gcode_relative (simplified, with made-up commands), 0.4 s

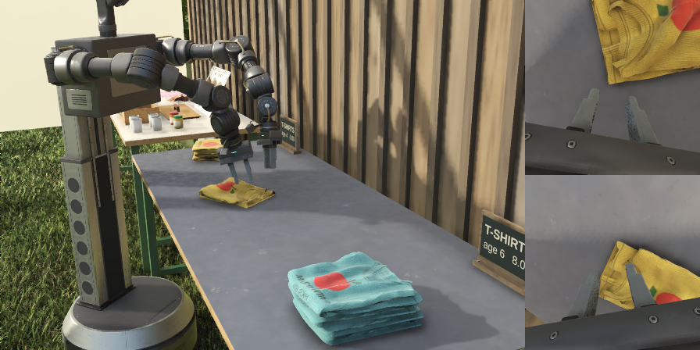R 646 -80 106, 15 21 -97, -87 -43 -23, 36. L 660 90 108, 12 -22 -97, -79 56 -23, 36. Base. Camera 1566 -1663 673, -45 84 -29, 89 46 -3

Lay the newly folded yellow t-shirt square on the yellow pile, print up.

T1 G91 G1 X-5.9 Y-3.0 Z0.2 A1.1 B-3.2 C14.9 S41.2
T2 G91 G1 X-6.0 Y4.7 Z0.0 A-1.7 B-3.0 C-14.9 S41.2
